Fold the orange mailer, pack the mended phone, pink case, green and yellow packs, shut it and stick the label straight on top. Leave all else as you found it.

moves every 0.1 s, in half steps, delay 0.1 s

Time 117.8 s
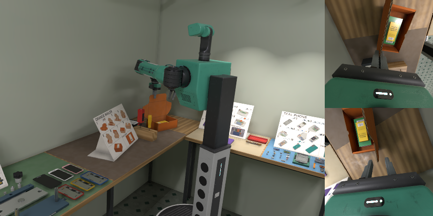C515 R531640867476594476433502575036e623560840 L491631832502600498566497425002e468553744

hold
L500508494503500503500
L506510490521498519500
L512512481539500537500
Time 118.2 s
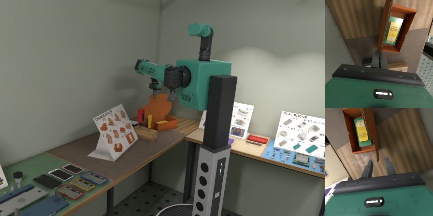C515 R531640867476594476433502575036e623560840 L491631831499600501566502425002e468553744

L516514474547500544500
L514516475547500546500
L508518479547500546500
L504522484545500545500e527510519
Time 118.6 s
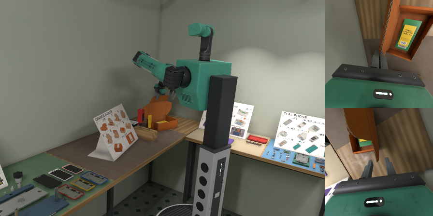C515 R531640867476594476434502575036e623560840 L496632827464584541556555438002e467538741

L502524488545500543500e509566516
L502524490545500543500e501602513
L503522493545500543500
Re494502500 L506518490539500537520e507616505
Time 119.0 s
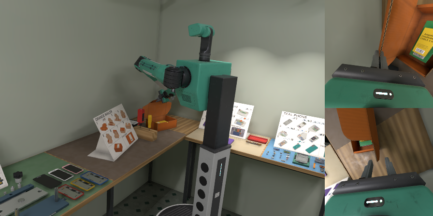C515 R530640867476594476433502575036e623560840 L497635825441545567530589466002e470553745

L513504484513500511500e478580485
L515484473484498487509
L526456465472500474500
L529446453467500468500
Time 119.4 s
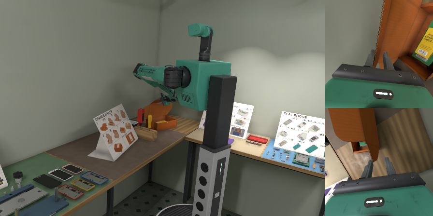C515 R530640867476594476433502575036e623560840 L500633822440545566530589466026e467561743

L488480444467504457500
L442524434467508446505e388496403
L415542431469510443500e383504382
L413542436469510443500
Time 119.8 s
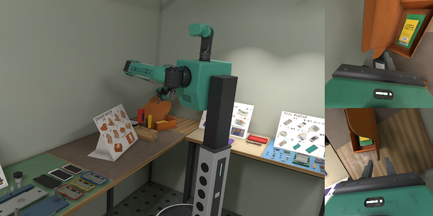C515 R531640867476594476434502575036e623560840 L492634808469581550557558442031e443555723

L419534460467510442500
L424522492469510441505
L429510528470510443500
L432500553473508449500
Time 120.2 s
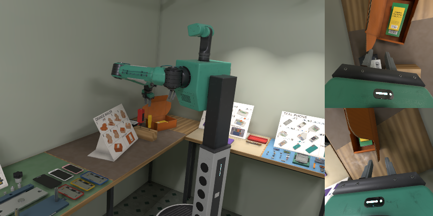C515 R531640867476594476434502575036e624560840 L476639804506595532567520429036e433558709

L459496540483506466500
L485498511495504485500
hold
hold
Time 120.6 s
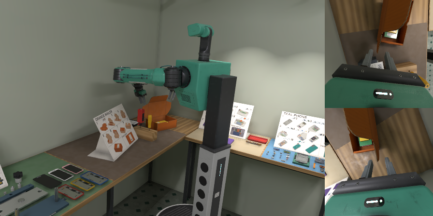C515 R530640867476594476433502575036e624560840 L469639811527594521566498425036e435566711

hold
hold
hold
L503500499
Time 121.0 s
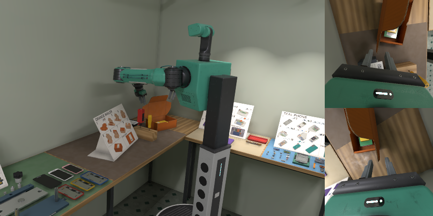C515 R531640867476594476433502575036e624560840 L469639811527594521566498425036e435566711

hold
hold
hold
hold
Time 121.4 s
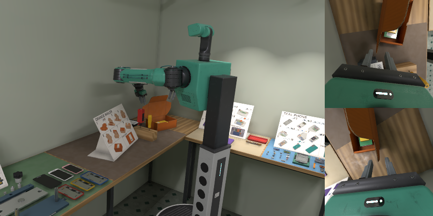C515 R531640867476594476433502575036e624560840 L469639811527594521566498425036e435566711

R495518490502500501494 L504520501502500501494
R491540484504502501488 L510542508504500501488
R490550481503502503500 L513552511503500503500
R491544484503500503476 L511546511503500503476
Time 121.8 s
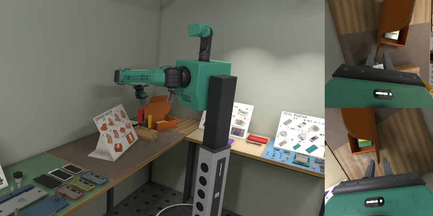C515 R529646865475594477434500575024e623562840 L471645813526594522566500425024e436569712

R494526487e485510501 L507526505e512512513
hold
hold
R498504495500506500500 L504506495500496500500
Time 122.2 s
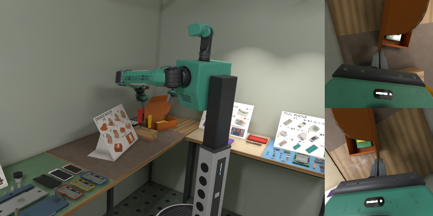C515 R529650864473594478434499575002e622564840 L472650814524594524566502425002e438571714

R502504488500528500500 L510506491500474500500
R508504479500552500500 L517506483501448498500
R512506470500568500500 L527506480501432498500
R511506466499576502500e531476497 L532508478501426498500e498506495
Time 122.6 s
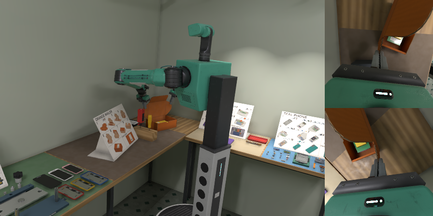C515 R531650861466594489463497593002e630562839 L474650812514594532588503452002e436568712

R507506464501576503500 L537508482503428499500e503544493
R504508463500572504500e514494497 L535510488504432500500e512574496
R502508462499572504500e517530496 L535510492505430498500e522570509
R497508463496574505500e511560494 L536510497504426495500e530546527
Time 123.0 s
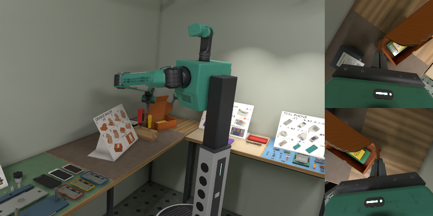C515 R532651854462592509512495599002e635559838 L480650810496592540600505498002e436575710

R495510464497576507500e500566494 L539512500506424496500
R496514462501574513500e489554496 L540514501513426499500
R496518462505568519500e484548496 L539518498518432503500
R499522465508556523500 L536522495524446505500
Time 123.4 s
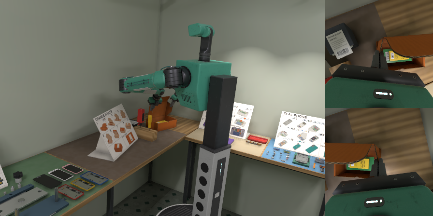C515 R531652846464586536568498573002e637573836 L488652810468586540581502559002e446586719

R505526470513540527500 L531528491528464511500
R513534471524520531500 L529536481533484519500
R520540471535506533500 L526544476534496528500
R521546474539502532500e517568472 L525550473537500532500e535552503
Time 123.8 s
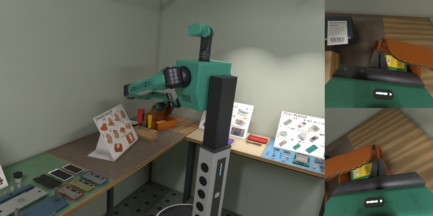C515 R533657841454569556580505559002e639583833 L493657807450568553570496571002e452594721

R518550477539500532500e507570471 L521554474536500533500e541552505
R515550482542498531500e500570468 L515556478534504535500e547552507
R512544485537496525500 L511550483529506531500e543546504
R505524491520496510500 L507530488514502514500
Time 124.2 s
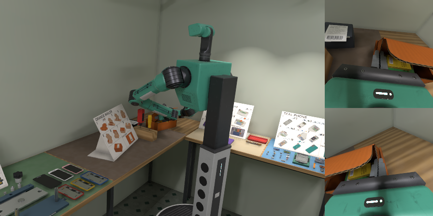C515 R537669837438530573577506563002e642601825 L497668803435528571573497568002e463608722

R500508494504498500500
R498500495499500497500
hold
L499498497500500500500
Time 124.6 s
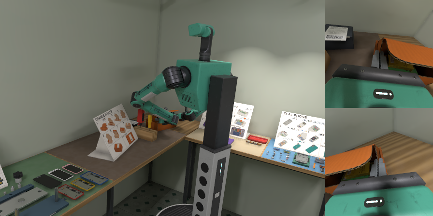C515 R537670837438527574577505563002e642603824 L497669803434525571573497569002e464609722

R497498497
hold
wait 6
L499498497500500500512
hold
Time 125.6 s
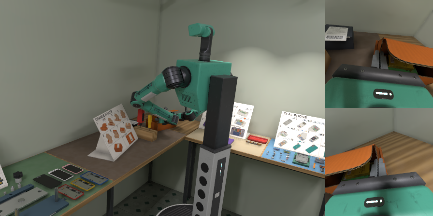C515 R537670837438527573577505563002e642603824 L497669803434526571573497569002e464609722

hold
hold
L505498491501500498500
L520496476498502495500
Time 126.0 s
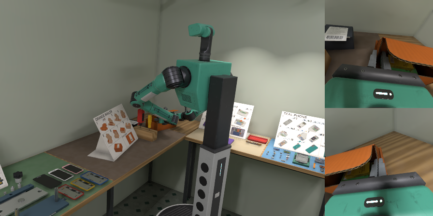C515 R537670837438528573577505564002e642602824 L497669803434526571573497569014e464609722

L535492460
L540486453e507508498
L535476454494506498508e492492499
L519460452476526495500e445452487
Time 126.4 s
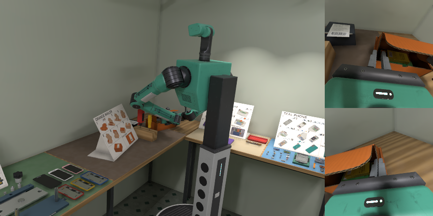C515 R537670836438528573577505564002e642602824 L505666795436529571574496567016e463610721

L503448448461544491507e407412475
L498440445455550489500e399386467
L501440449452552490508e411376465
L504448463452552490500e426370469
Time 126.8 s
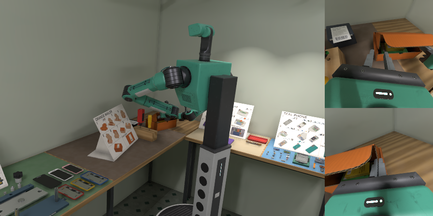C515 R537670836438528573577505564002e642602824 L506657785458550576589506545029e448594716

L506456479452554490508e445366476
L510466497453552488500e469366492
L511474515453550488507e494362515
L511484532457546490500
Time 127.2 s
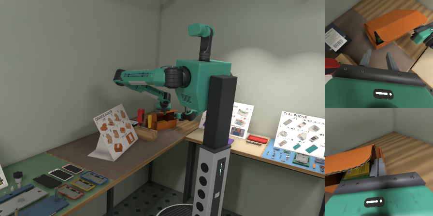C515 R537670836438528573577505564002e642602824 L508648780491577563600509504045e436566712

L511490543463542490508e538398547
L509494549465540491500e537440542
L508494557467538491500e535484542
L510496557467538491508e533524543
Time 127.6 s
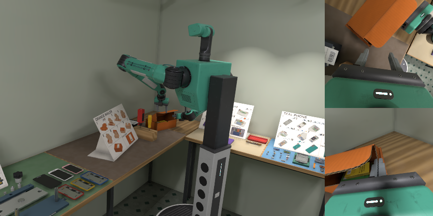C515 R537670836438528573577505564002e642603824 L510646791515593533594497467060e444545723

L512498563461544491500e537574549
L515498566457550490508e557596563
L515500562457548490500e581580572
L511498556462542492500e603556578
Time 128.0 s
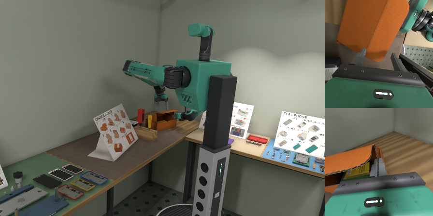C515 R537670836438528573577505564002e642603824 L513646805526596495577476441076e457561736

L507506543471536493500
L505526526482522495500
L500538511492510499500
hold
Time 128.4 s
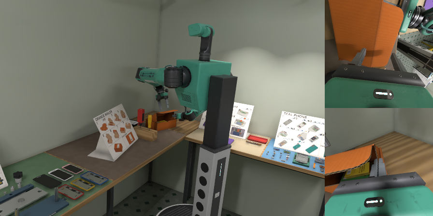C515 R537670836438528573577505564002e642602824 L515650814528591470561459433076e474571746

L496504499
hold
hold
R499500497500500500512
